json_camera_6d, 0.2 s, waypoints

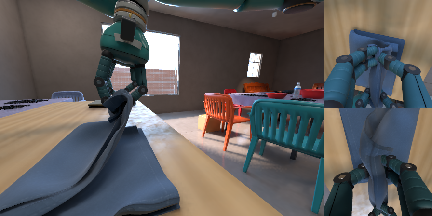R -91 -7 236, -20 97 12, -91 -14 -38, 0, tips 0 -12 145, 12 5 147, -12 5 147. L -131 -43 350, -19 97 11, 92 14 38, 0, tips 0 7 143, 12 -9 146, -12 -7 145. Base. Head -3 11. Camera 151, 0 -98 -20
{"right": {"position": [-0.091, -0.007, 0.236], "rotation": [0.354, 0.186, -0.917, -0.914, -0.138, -0.381], "gripper": 0.000, "thumb": [0.000, -0.012, 0.145], "index": [0.012, 0.005, 0.147], "middle": [-0.012, 0.005, 0.147]}, "left": {"position": [-0.131, -0.043, 0.350], "rotation": [-0.352, -0.176, 0.919, 0.916, 0.139, 0.377], "gripper": 0.000, "thumb": [0.000, 0.007, 0.143], "index": [0.012, -0.009, 0.146], "middle": [-0.012, -0.007, 0.145]}, "base": [0.000, 0.000, 0.000], "head": [-0.051, 0.200]}

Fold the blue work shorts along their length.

{"right": {"position": [-0.076, 0.003, 0.243], "rotation": [0.354, 0.180, -0.918, -0.902, -0.195, -0.386], "gripper": 0.000, "thumb": [0.000, 0.012, 0.132], "index": [0.012, -0.015, 0.136], "middle": [-0.012, -0.016, 0.136]}, "left": {"position": [-0.115, -0.032, 0.359], "rotation": [-0.352, -0.181, 0.918, 0.901, 0.200, 0.385], "gripper": 0.000, "thumb": [0.000, -0.013, 0.132], "index": [0.012, 0.009, 0.137], "middle": [-0.012, 0.009, 0.137]}, "base": [0.000, 0.000, 0.000], "head": [-0.051, 0.200]}
